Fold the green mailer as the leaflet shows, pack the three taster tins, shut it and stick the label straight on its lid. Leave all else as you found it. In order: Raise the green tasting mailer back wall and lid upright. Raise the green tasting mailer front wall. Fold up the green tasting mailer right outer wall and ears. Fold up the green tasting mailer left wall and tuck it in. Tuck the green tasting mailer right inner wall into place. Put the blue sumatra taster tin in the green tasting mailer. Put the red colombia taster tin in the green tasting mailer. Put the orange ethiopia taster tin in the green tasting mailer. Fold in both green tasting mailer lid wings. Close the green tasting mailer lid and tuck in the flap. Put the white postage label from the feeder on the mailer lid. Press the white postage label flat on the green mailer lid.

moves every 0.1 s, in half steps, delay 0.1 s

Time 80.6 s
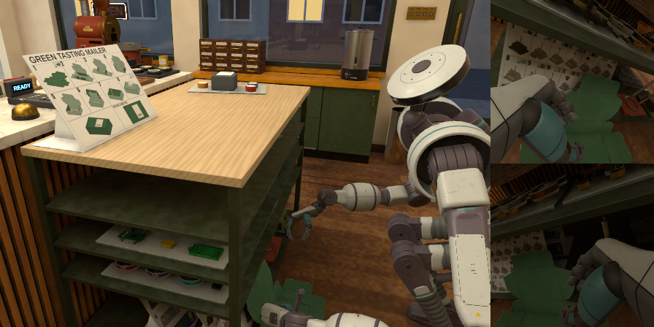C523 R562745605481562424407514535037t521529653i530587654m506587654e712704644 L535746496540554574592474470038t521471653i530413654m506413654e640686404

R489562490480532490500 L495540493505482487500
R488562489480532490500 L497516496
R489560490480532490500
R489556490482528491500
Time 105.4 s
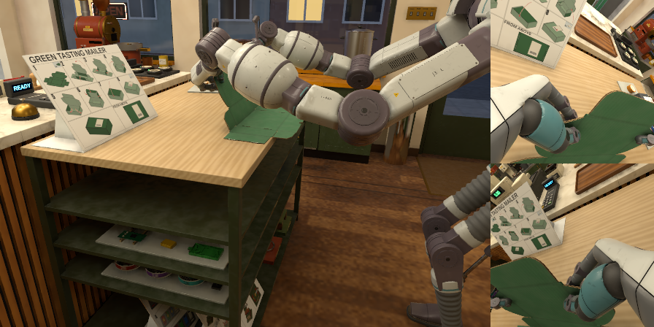C523 R491557618496545411412541525000t521545653i530562654m505565655e625560653 L476557566545545577587459473000t523448652i531431654m506430652e570561464

R499502497t504524491i498479489m501493495 L499502502t505477490m500503499
hold
Rt505525491i498478488m501494496
R499504497
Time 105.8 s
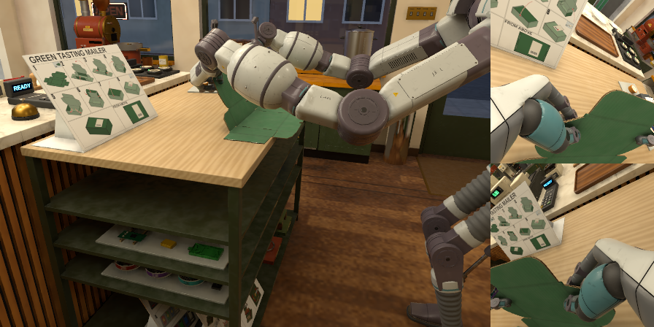C523 R490557618495545411413541525000t520545653i530562653m506563653e625560652 L475557566544545578587459474000t523447652i531430654m506430653e570560465

R499506497m501496498 L500504500
R499506497500500500500t502513496i498489495m500498499 L500506500t502488496i499509497m500502500
Rt499500500i499500500m499500500 Lt499500500i500501500m500500501
Ri500501500m499501500 Lt500501500i500499500m500499500
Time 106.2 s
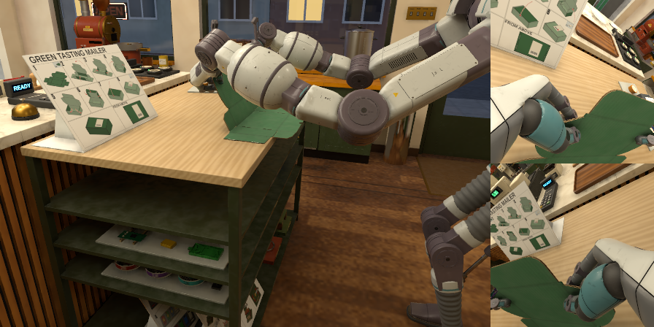C523 R490558619495545411413542526000t520544653i530562653m506563653e625560652 L475557567544545578587459474000t524448652i531430655m506430653e570561465

Rt501500500m500501500
Rt501500500i501500500m500501500 Lt500500499i500499499m500498499
R501500498t501499500i500501500m500502500 Lt500501500m500498500
Rt500495499i500505499m500505500 Lt500505500i500495500m500495500
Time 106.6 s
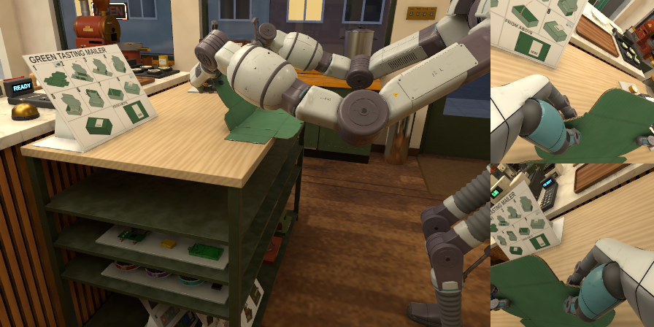C523 R490558618495545411413541526001t520542654i531564654m505564653e625560652 L475558566544545578587459474001t523450652i532428654m506428653e571561465

Rt501492499i500514501m500511501 Lt499514500i499490500m500491501
Rt501490500i499517500m500514501 Lt498517500i499489500m500487501
Rt501490500i499515501m500515501 Lt498514500i499491500m500488501
Lt499508501m500493501
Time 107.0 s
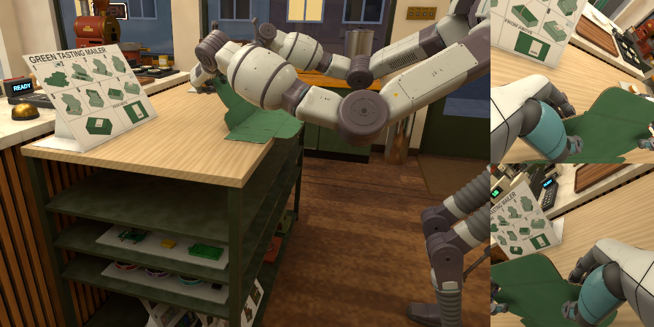C523 R490558618495545411413541526024t521534653i530579654m505577654e625560652 L475558566544545578587459474026t522464652i531418654m506417654e571561465

Rt500498500 Lm500498501
Rt500501500m500502500 Lm500501500
Ri500501500 Lm500502500
R509498522t500498500i500504500m500504500 L493500483t500503500i499497500m500498500
R524496564t500497500i500504500 L482500451
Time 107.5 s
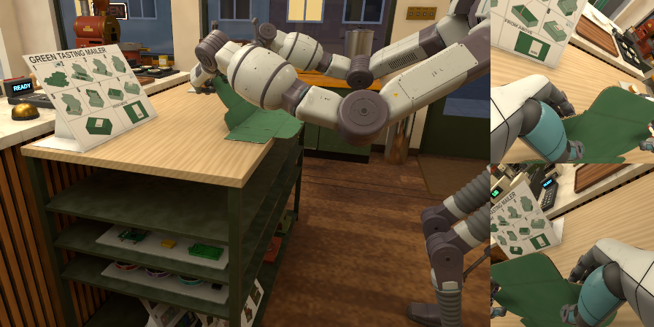C523 R490558618495545411413541526033t521531653i530585655m505585654e625560652 L475558566544545578587459474035t521469653i530415654m506414654e571561465

R537494599 L473500424t500503500
R543492611 L473498417i500499500
R548492591504496504500 L471506425501502503500
R556496557512492508500 L470518435501506507500
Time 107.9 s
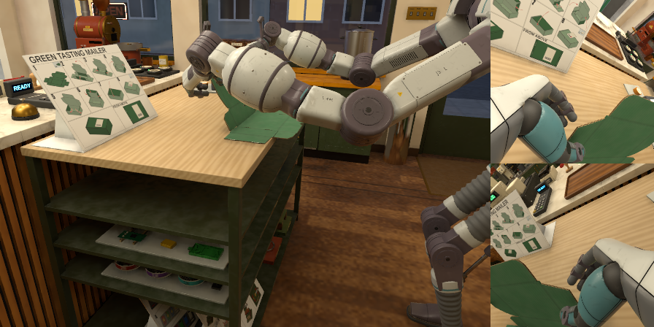C523 R498557637495546411412541526040t521528653i530588655m505588655e630559659 L470558552544545578587459474040t521472653i530412654m506411655e570559460

R563502516518486513500t500497500i500503500m500503500 L471534456502512514500t500503500i500497500m500497500
R568502485524482519500t500493500i500507500m500507500 L472546479504518522500t500507500i500493500m500494500
R568504467526478520500t500490500i500510500m500510500e561524526 L475556501507520526500t500510500i500490500m500491500
R563506460526478520500t500491500i500508500 L478562512506522528500i500492500m500492500
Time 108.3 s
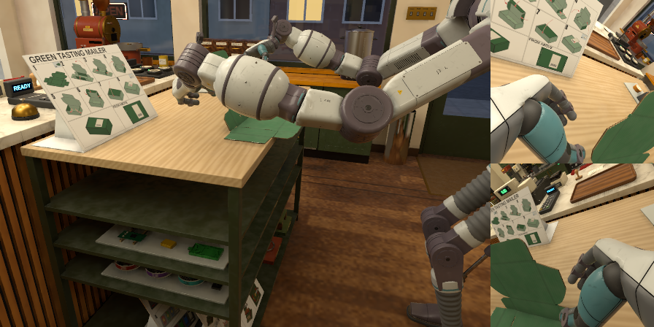C523 R511557640498557418406527522049t521524653i530593655m505593655e641562665 L464565544546548574588470464049t521477653i530407654m506407655e569557460

R548508459526478520500 L482560513505522530500
R531508460526478520500 L485562517505522530500
R518506460526478520500 L489562521507520526500
R512508459526478520500 L495556531508518524500
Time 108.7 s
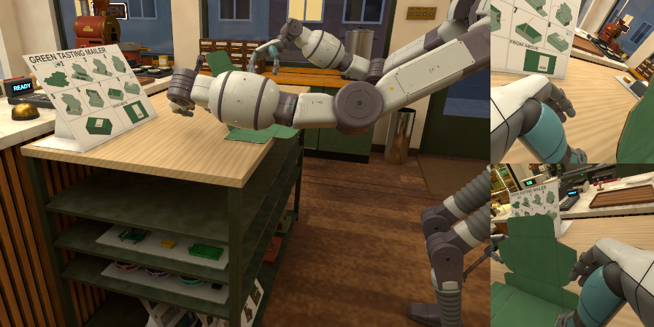C523 R520559632500572430401510511062t521517653i530599655m505599655e650566669 L461578547548554569586490449061t521483653i530401654m506401655e567556468

R508512457525478522500 L508544547507514517500
R506510456525478522500 L522530563504510506500
R507510454526478520500 L532518574503506499500
R509510455526480520500 L536512579504504497500
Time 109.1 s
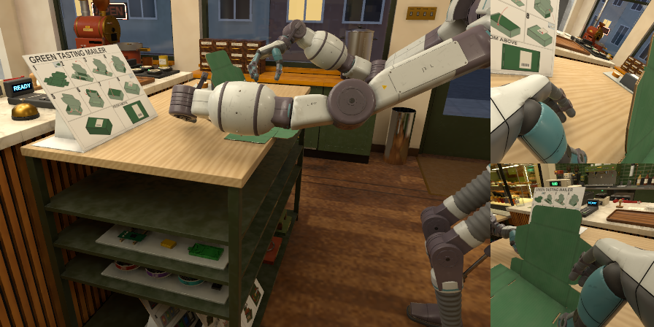C523 R521562624498583444400495496062t521517653i530599655m505599655e651567668 L463586557549555567581500441061t521483653i530401654m506400655e566556478

R509512455525480522500 L536508579504502497500
R507512454525480522500 L538502580504502496500e515526523
R507512454526478520500 L531502563504502497500e512518517
R509514455526478520500 L515500532e504508509
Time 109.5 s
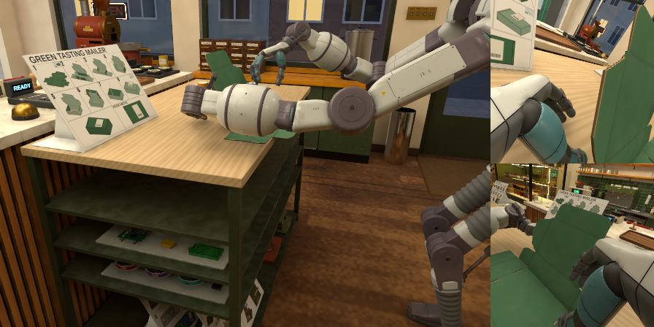C523 R523564616491591460404482480062t521517653i530599655m505599655e652569668 L471587573552552568580499439061t521483653i530401654m506400655e570561484

R509514455528480521500
R509514455527480522500
R509512455525478522500
R511514456526478520500
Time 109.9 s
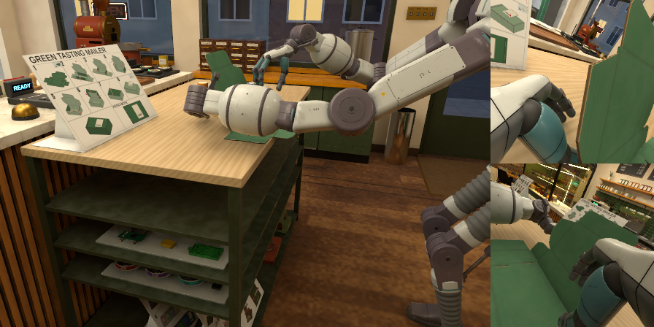C523 R524568607482595476411474462062t521517653i530599655m505599655e653570667 L472587575552552568579500439061t521483653i530401654m506400655e570562485

R509514455526480520500
R509514455525480522500
R509514455525480522500
R511516456528480521500
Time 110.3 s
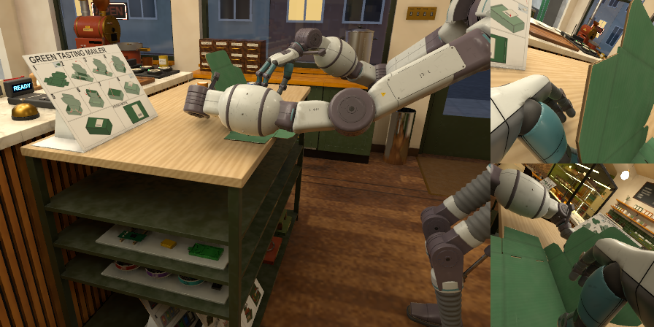C523 R526570599470595490423470444062t521517653i530599655m505599655e653571666 L472587575552552568579500439061t521483653i530401654m506400655e570562485

R511516456528478521500
R511516456526478520500
R510516458525480522500
R511518456525480522500
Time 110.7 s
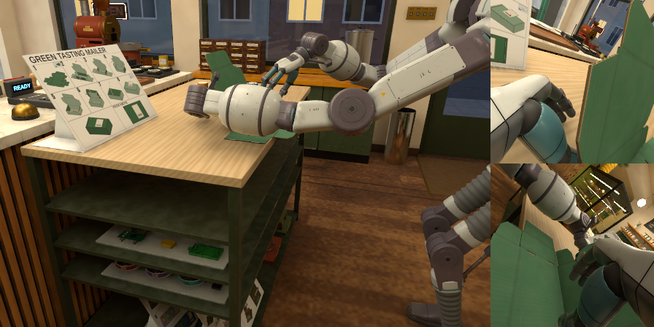C523 R527573590457590503436472428062t521517653i530599655m505599655e654572666 L472587575552552568579500439061t521483653i530401654m506400655e570562485

R511520456528480521500
R511516456528478521500
R510516458526478520500
R511518461525478522500
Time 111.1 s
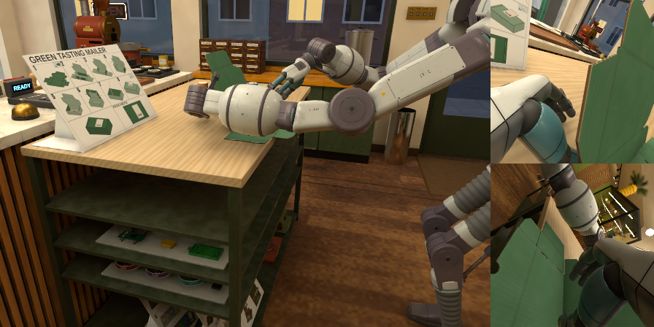C523 R529577582443581512452479415062t521517653i530599655m505599655e654573665 L472587575552552568579500439061t521483653i530401654m506400655e570562485

R512520459525480522500
R512518459528480521500
R508512466521484515500
hold
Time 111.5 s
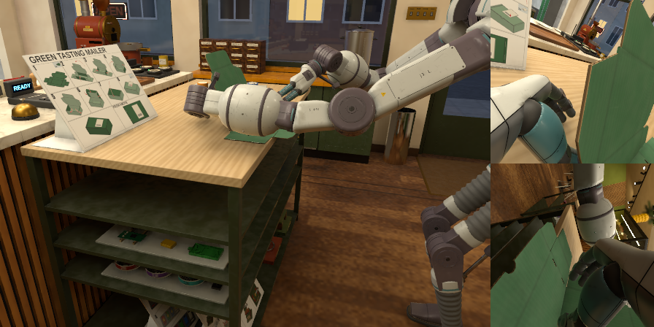C523 R531580574430569517467489406062t521517653i530599655m505599655e654575664 L472587576552552568579500439061t521483653i530401654m506400655e570562485

R499504497501498503500
hold
R500502500500500500500
hold
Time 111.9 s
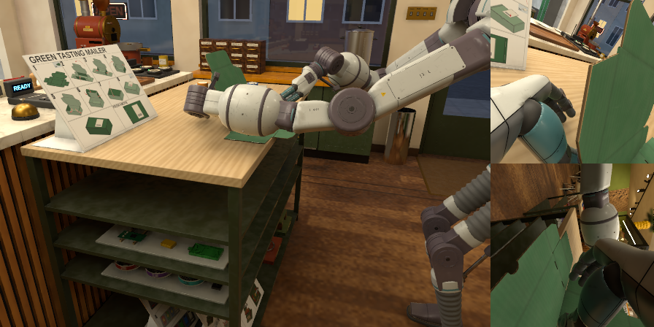C523 R531580573428567517469490405062t521517653i530599655m505599655e654575664 L472587576552552568579500439061t521483653i530401654m506400655e570562485

hold
R500530482
R499558466
R500562469
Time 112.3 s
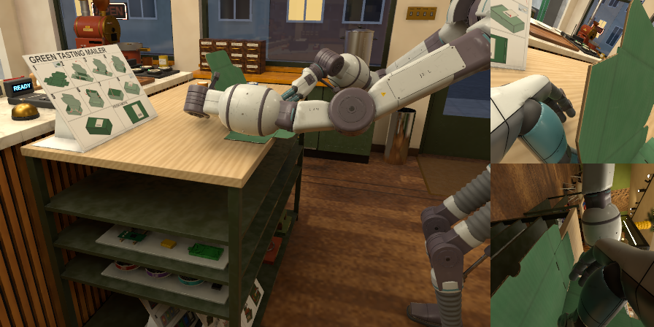C523 R531584571428568517469491405062t521517653i530599655m505599655e654576663 L472587575552552568579500439061t521483653i530401654m506400655e570562485

R500540487
R500528500
R502526501 L504498502
R500516500 L519492507501502498500
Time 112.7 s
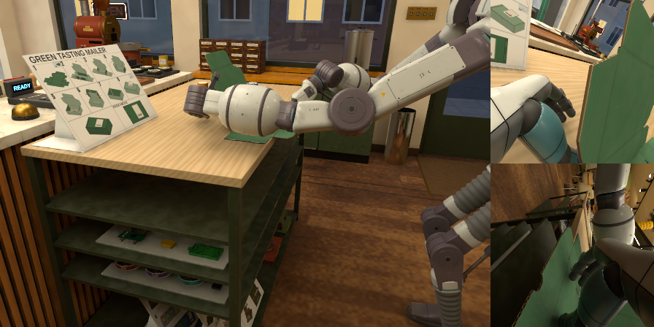C523 R531592568428567517469491405062t519517653i530599655m505599655e656581659 L472587575552552568579500439061t521483653i530401654m506400655e570562485

Rt503500501 L533488510504502497500
Rt505500501 L542486514504504497500
R499512502i502500500 L541484512504504497500
Rt506500500 L541480503499506497500
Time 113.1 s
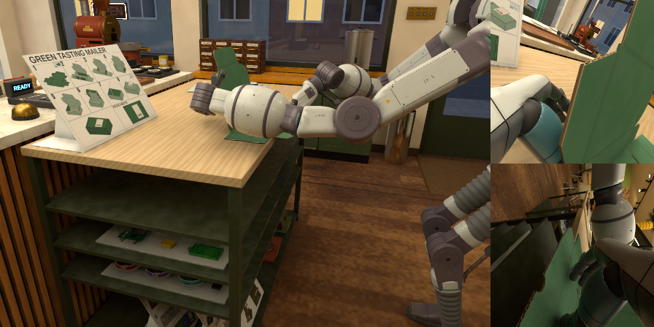C523 R531592568427567517469490405062t518517653i528599654m505599655e657581659 L479584578554550568578500438061t521483653i530401654m506400655e573567482

Rt507500500 L544480489492506498500t501501500
Rt508499501 L547484479489500504500
Rt508499501i503499501 L551492474491492509500t501502500
Rt509499501 L552506472494482512500t501503500
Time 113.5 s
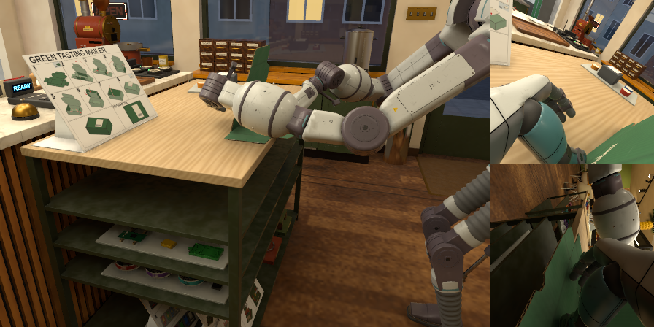C523 R531592568427567517469490405061t518517653i529600654m505599655e657581659 L488581575553555564578498437060t521481653i530401654m506400655e577572475

L549510473494478517500t501505500
Rt509499500 L542516479495478518500
Rt509499500i502500500 L532516485498480517500t500506500
Rt510499500 L520516492502488510500t499510501
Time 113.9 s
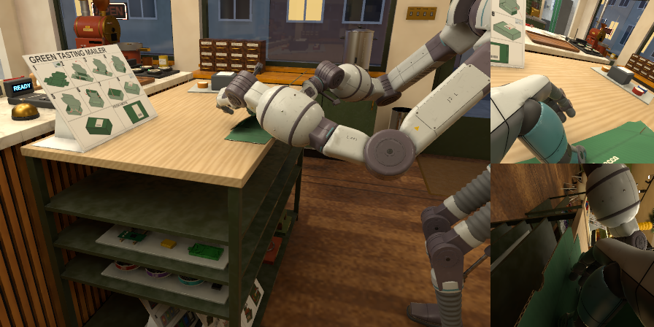C523 R531592568427566517469490405062t519517653i530599655m505599655e657581659 L496582570536563569586506450054t523476652i530401654m506400655e589583461

Lt498514501
Lt497518501
Rt510501501 Lt496521501
Ri501501500 Lt495523501
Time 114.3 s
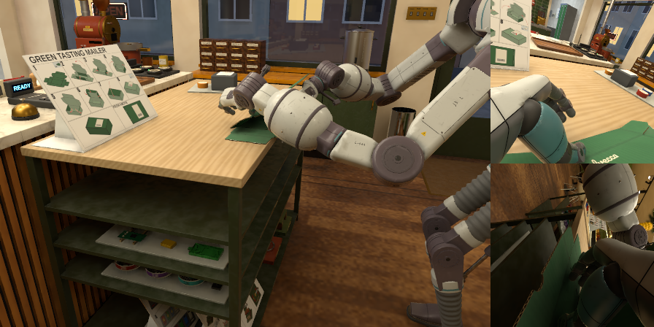C523 R531592568427567516470490405062t520516653i530598655m505599655e657581659 L497583569532564570588508453052t524473652i530401654m506400655e593586457

Rt511501501 L499512506499502497500t495524501
Ri501501500 L490508511500508491500t495526500
L484504514502514487500t495526500
L482502513503518486500t495526499
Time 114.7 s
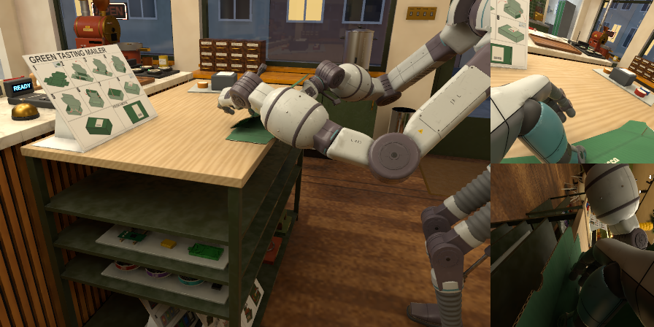C523 R531592568427567517470491405062t520517653i531599655m505599655e657581659 L496582570537562569586505450058t522479653i530401654m506400655e591585459

Rt511500500 L476498512500516487500t496522499
Ri500501500 L466494510498514490500
R495516502 L453496510497512492500
Rt512500500 L442504509498510495500t497504499
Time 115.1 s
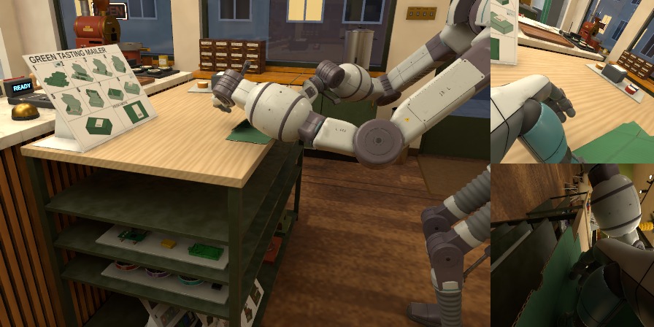C523 R531592568427567517470491405062t520517653i530599655m505599655e656581659 L492581572549558565580498441077t520499653i530401654m506400655e583578466

L435512510503506495500t498497500
L433524513507504495500t499493500
L432530515509502496500t500491500
L431530517511500496500t502488501
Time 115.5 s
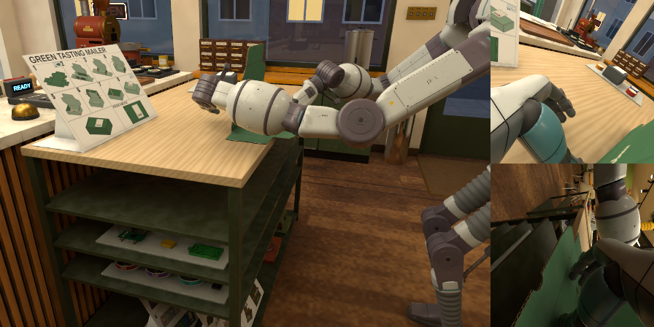C523 R531592568427567518469492405062t521516653i530600654m505599655e656581659 L479583574555554564577497437075t518496653i530401654m506400655e574568478

Ri500499500 L444526514508500497500t503489501
L469516509
hold
L496504500t501498500
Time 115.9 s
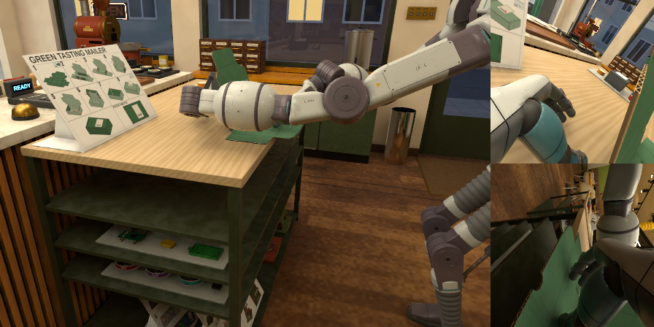C523 R531592568428567518469492405062t521517653i530600654m505599655e656581659 L471587577556549566577499436063t521485654i530401654m506400655e567556490

hold
Rt512501501 L497502501500500500500
L498502499
L506500465
L514498424
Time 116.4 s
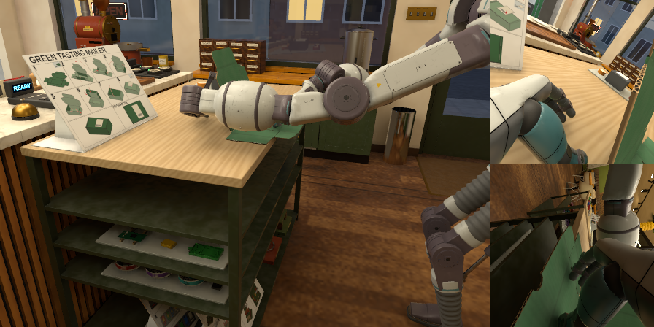C523 R531592568428567518469492405062t521517653i530599654m505599655e656581659 L471586576556550566577499436062t521483653i530401654m506400655e567556490

L503498392
L487496384e502502429
Rt512500500 L483492386496494504500e508506417
Ri500501500 L498490389487488513500
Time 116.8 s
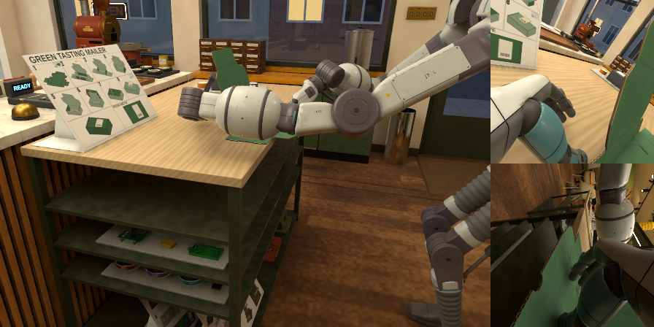C523 R531592568428567518469492405061t521517654i530598654m505599655e656581659 L472585558555550567577499436062t521483653i530401654m506400655e570561476

L522484408483484521500
Rt512500500 L543486432480482521500
R495498502495500493500 L565492456480480521500
R494472504493500483500 L576494469479480523500
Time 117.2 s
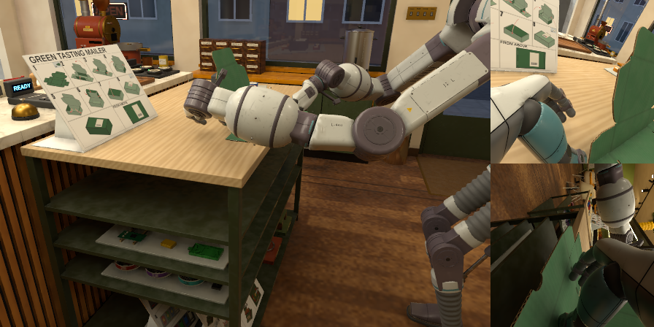C523 R531592568428567518469492405062t521517653i530599654m505599655e656581659 L475583539541564565583502445062t521483653i530401654m506400655e579570454

R484464510488498474500 L582494474479482523500
R472474520489498468500t502500500 L585492478481482524500
R462490530489498465500t492500500 L589492489481482524500
R459496533491498464500t489500500 L589496502479482523500
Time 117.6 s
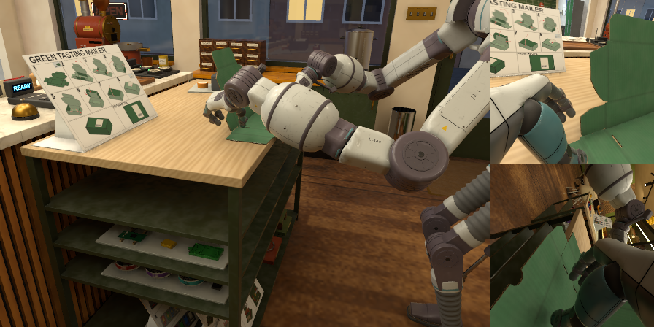C523 R528587570439578514469493405062t533517653i530599654m505599655e648574661 L489582533520579558590510457062t521483653i530401654m506400655e595578433

R459498533491498464500 L586496516479482523500
R460498531491498464500 L584496524479482523500
R460500531491498464500 L587498528479482523500
R458498530491498464500 L588498529477480524500
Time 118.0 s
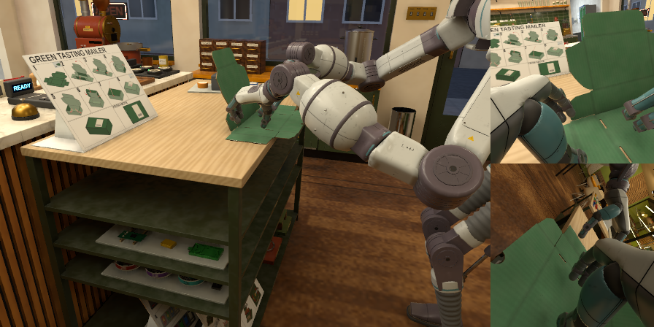C523 R521587576460591508469495405062t522517653i530599654m505599655e637565660 L506581535498588547592520468062t521483653i530401654m506400655e607582424

R460500531491498464500 L588500531477480524500
R461500529490498466500 L586498530478480522500
R470510523495498475500 L586500530478480522500
R486524511 L586500530477480524500
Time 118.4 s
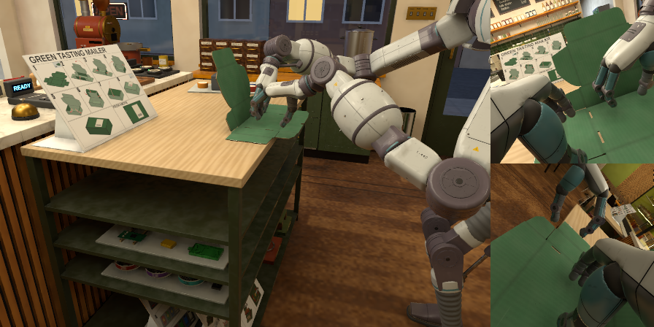C523 R514587582483599501469496405062t522517653i530599654m505599655e625558654 L523581540476592532592532477062t522483653i530401654m506400655e615590427

R499534502 L585502532477480524500
R502536501 L587502533476480521500e522540558
R502526501 L573522537481486515500e524534550
L551552541e530530538
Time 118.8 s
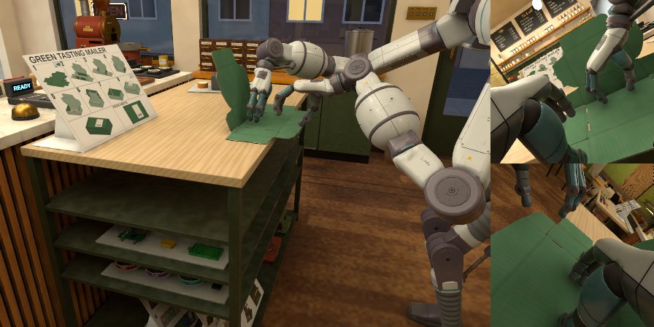C523 R512591583488599501470497405061t521517653i530599654m505599655e623558652 L540580545457589514588545485062t522483653i530401654m506400655e622599437

L520572535e532524521
L498564521498500499500e522514505
Rt502500501 L473542513e503502504
Rt502500501 L452520516e479498514
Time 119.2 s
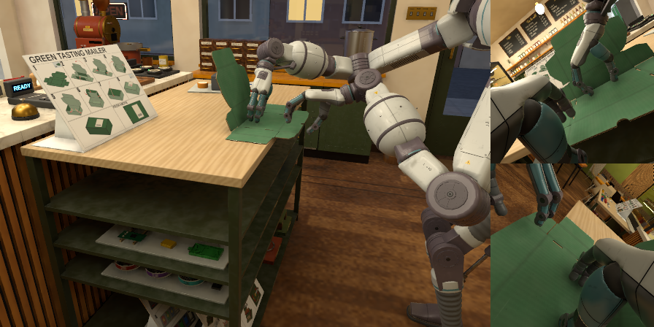C523 R513591583488599502470498405061t520517653i530599654m505599655e623558652 L546590551454588509587547486062t522483653i530401654m506400655e628604442

Rt503499501 L450484515e463492524
R498524504496500500500 L466456510e459490524
Rt503499500 L476434508e458486526
Rt503499500 L470432512501500503500e454486528
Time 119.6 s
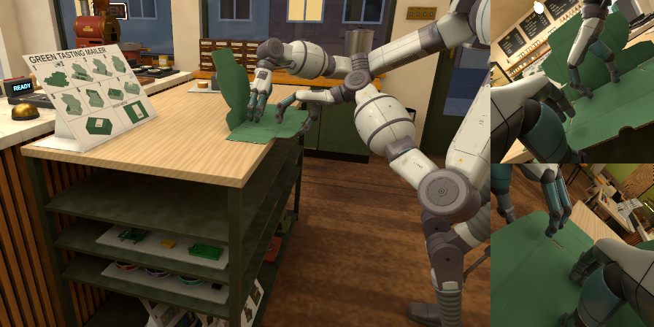C523 R513591583488599502470499405061t520517653i530599654m505599655e623558652 L539589553454588508587547485065t521486654i530401654m506400655e622603445

R499526502t504499500 L457440514501498507500t501494499
L447452516501494512500t501492499
L442466518502490514500t502491499
L443482520503490517500t502491500
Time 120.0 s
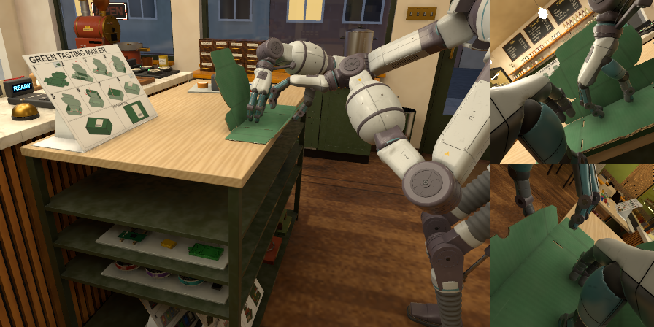C523 R512591583488599502470498405062t520517653i530599654m505599655e623558652 L532577555450586508585551487067t520488653i530401654m506400655e614600451

Rt504499501i500501501 L445498519504490520500t502491500e491500522
Rt505499501 L448510519503490521500t502491500e499502515
L462514512501492516500e502504510
hold
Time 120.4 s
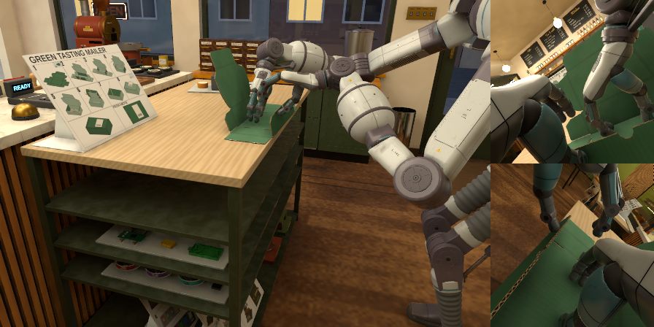C523 R512591583488599502470498405061t520517653i530599655m505599655e623558652 L521574558439579506579561494063t521484653i530401654m506400655e612600457

L490506502
Ri500501500 L493504501
Rt506499501 Lt502494500
hold
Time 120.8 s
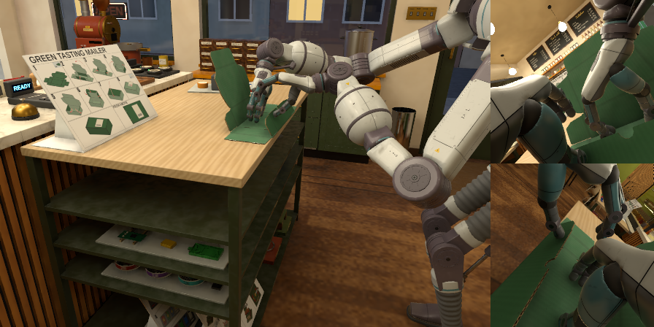C523 R512591583488599502470498405061t520517653i530599655m505599655e623558652 L519575559437577504577563495062t521483653i530401654m506400655e612600457

hold
Lt502494500
hold
Rt507499501 Lt503495500
Ri501502499
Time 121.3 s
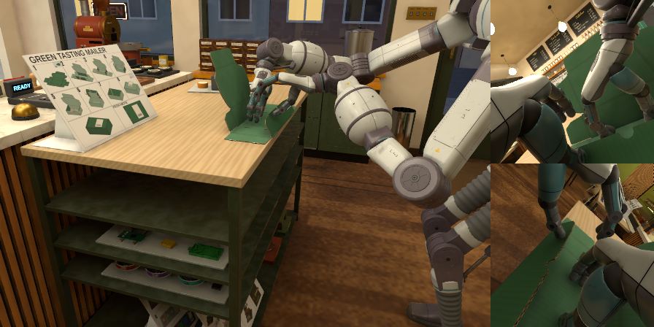C523 R512591583488599502470498405061t521517653i530599655m505599655e623558652 L519575559437577505577563495061t521482653i530401654m506400655e612600457

L496504500t503496500
Rt507498500i500501499 L515500492501502494500t502497500
Ri500499500 L543494481499506484500
L562508475497510476500t501499500e513500471
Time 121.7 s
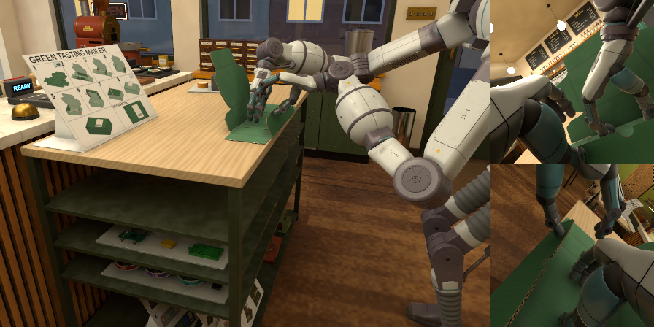C523 R512591583488599503470499405062t521517653i530600654m505599655e623558652 L521574558439579505579561494058t523479653i530401654m506400655e612601457

L563534478495512470500t500501500e515500465
L544538484497510476500t500502500
Ri500499501 L519522494498506486500t499503500
Lt499503500
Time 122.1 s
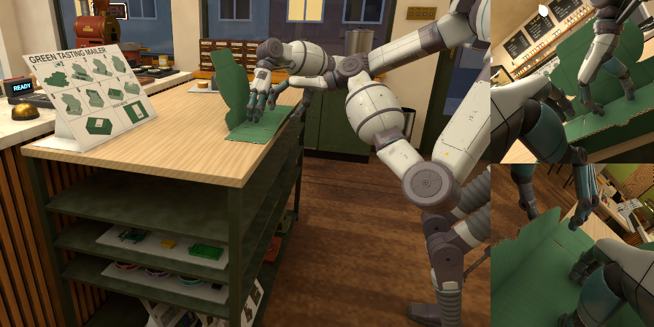C523 R512591583488599502470499405062t521516653i530600654m505599655e623558652 L533579554453588507587548487059t523480653i530401654m506400655e615601451

hold
Lt499502500
hold
Rt507499501
L496504500
L496506500
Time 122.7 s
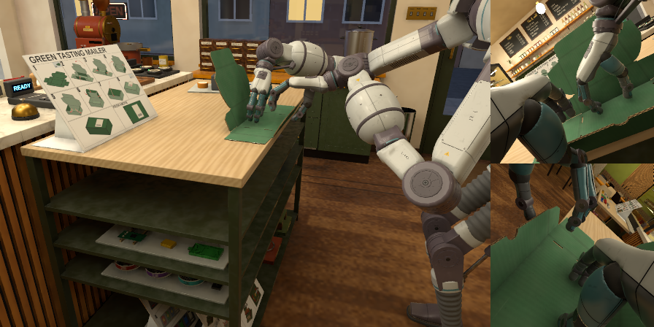C523 R512591583488599502470498405062t521516653i530599655m505599655e623558652 L533579554454588508587547486062t522483653i530401654m506400655e615601451

Ri499499499
hold
L496502503
Rt507499501i500501500
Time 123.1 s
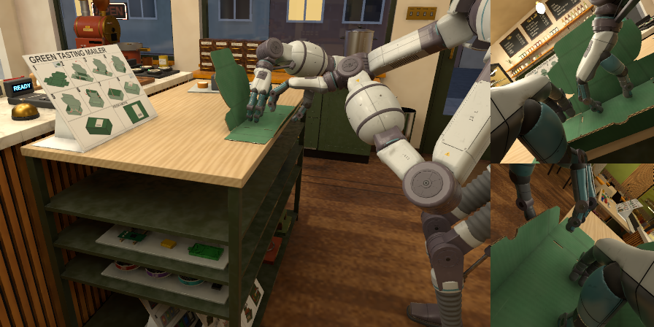C523 R512591583488599502470499405061t521517653i529598654m505599655e623558652 L533580554454588508587547486062t522483653i530401654m506400655e615601451

R504520502 L498502499
R504502502 L505502494
R516488499494502499500 L510502489
R547486495495508493500t505499500e530506529
R577492490496514487500t497500499e544510538
